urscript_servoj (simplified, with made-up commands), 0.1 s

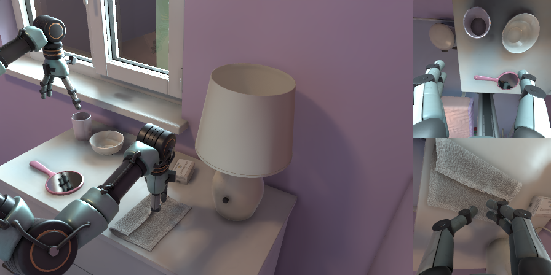R joints 13 31 91 38 -93 -25, 520 -388 70, 19 12 -98, 87 44 22, 15, tips 0 -17 145, 12 16 146, -12 15 147. L joints 54 -16 56 -10 -110 100, 639 92 198, 0 0 -100, 0 -100 0, 126, tips 0 75 145, 12 -74 147, -12 -74 147. Torso joints 780. Camera -65 -816 728, 76 38 -52, 48 -87 6
right: servoj([0.2271, 0.5400, 1.5921, 0.6569, -1.6240, -0.4395])
right: rq_move(225)
right: set_thumb([0.000, -0.017, 0.145])
right: set_index([0.012, 0.016, 0.146])
right: set_middle([-0.012, 0.015, 0.147])
left: servoj([0.9359, -0.2816, 0.9783, -0.1779, -1.9275, 1.7375])
left: rq_move(0)
left: set_thumb([0.000, 0.075, 0.145])
left: set_index([0.012, -0.074, 0.147])
left: set_middle([-0.012, -0.074, 0.147])
set_torso([0.780])

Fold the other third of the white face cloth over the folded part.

right: servoj([0.2366, 0.5094, 1.6067, 0.5432, -1.6659, -0.0337])
right: set_thumb([0.000, -0.017, 0.146])
right: set_index([0.012, 0.015, 0.146])
left: servoj([0.9355, -0.2819, 0.9791, -0.1785, -1.9276, 1.7374])
